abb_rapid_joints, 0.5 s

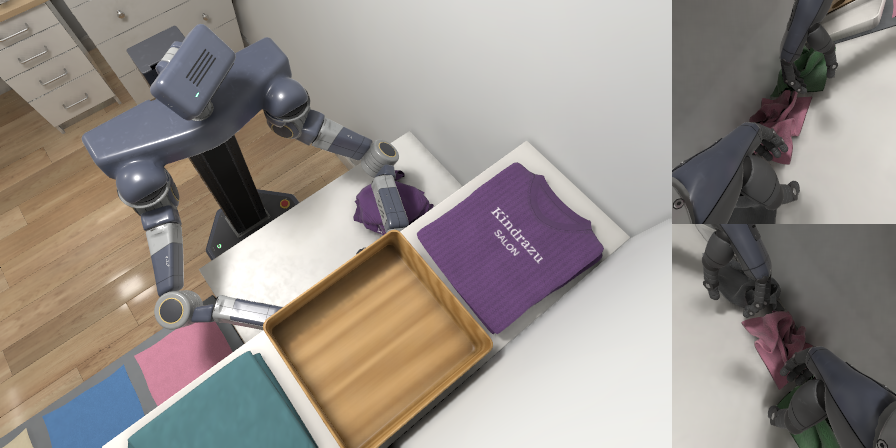R joints 16 78 -80 61 69 -56 10, 648 -14 70, 0 0 -100, 82 57 0, 47, tips 15 19 124, 21 81 125, 4 80 125, -12 81 122, -27 81 109. L joints 36 67 -66 70 67 -67 -13, 630 168 71, -1 1 -100, -80 60 1, 46, tips 15 -20 124, 21 -81 126, 4 -80 125, -12 -81 122, -27 -81 109. Torso joints 470. Base. Camera 738 -99 1286, -30 22 -93, 59 81 0
T_ROB_R: MoveAbsJ [16.2,77.6,-80.4,60.6,68.6,-55.6,9.7], vmax, fine, tool0;
T_ROB_R: g_MoveTo 46.8;
T_ROB_R: Set_thumb [15.3,18.6,124.2];
T_ROB_R: Set_index [20.6,81.4,125.5];
T_ROB_R: Set_middle [4.2,79.6,125.2];
T_ROB_R: Set_ring [-12.2,81.3,121.6];
T_ROB_R: Set_little [-27.4,80.8,109.0];
T_ROB_L: MoveAbsJ [36.0,66.9,-65.6,69.7,66.7,-66.8,-12.5], vmax, fine, tool0;
T_ROB_L: g_MoveTo 45.5;
T_ROB_L: Set_thumb [15.3,-19.7,124.1];
T_ROB_L: Set_index [20.8,-80.7,125.6];
T_ROB_L: Set_middle [4.3,-79.7,125.1];
T_ROB_L: Set_ring [-12.2,-81.2,121.5];
T_ROB_L: Set_little [-27.3,-81.1,109.1];
Set_torso [470.3];
Set_base [0.0,0.0,0.0];

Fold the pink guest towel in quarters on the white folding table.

T_ROB_R: MoveAbsJ [10.8,77.4,-77.5,49.0,73.0,-53.7,-1.2], vmax, fine, tool0;
T_ROB_R: g_MoveTo 45.0;
T_ROB_R: Set_thumb [14.9,15.9,124.4];
T_ROB_R: Set_index [20.6,76.4,125.5];
T_ROB_R: Set_middle [4.2,76.8,125.9];
T_ROB_R: Set_ring [-12.2,77.3,121.6];
T_ROB_R: Set_little [-27.4,79.7,109.0];
T_ROB_L: MoveAbsJ [30.8,68.2,-63.9,60.2,69.0,-64.2,-18.8], vmax, fine, tool0;
T_ROB_L: g_MoveTo 45.1;
T_ROB_L: Set_thumb [15.3,-16.7,124.1];
T_ROB_L: Set_index [20.8,-76.7,125.6];
T_ROB_L: Set_middle [4.3,-76.7,125.1];
T_ROB_L: Set_ring [-12.2,-77.5,121.5];
T_ROB_L: Set_little [-27.3,-79.2,109.1];
